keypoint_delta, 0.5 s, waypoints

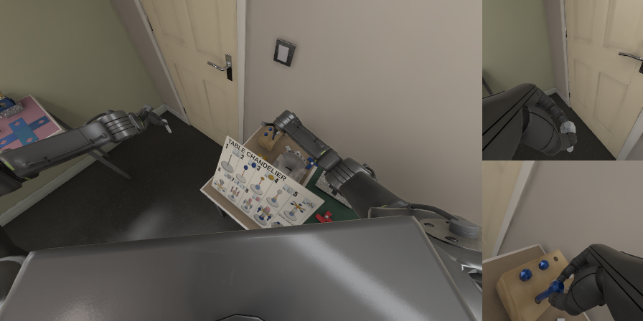R 174 641 524, -5 100 2, 27 0 96, 7, tips 13 26 104, 14 53 105, 5 37 56, -8 33 50, -18 33 45. L -299 466 429, 44 82 37, 64 0 -77, 7, tips 13 -26 104, 13 -53 105, 5 -38 52, -9 -35 47, -18 -35 43. Base. Head -5 61. Camera 781, 0 88 48, 100 0 0

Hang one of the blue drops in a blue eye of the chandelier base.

R436404479508500500492500489t501511497i501491497m500501498r500502498l500501499 L500500500496500505505500494t501489496i502512496m500500500r500500500l500500500 B500500500
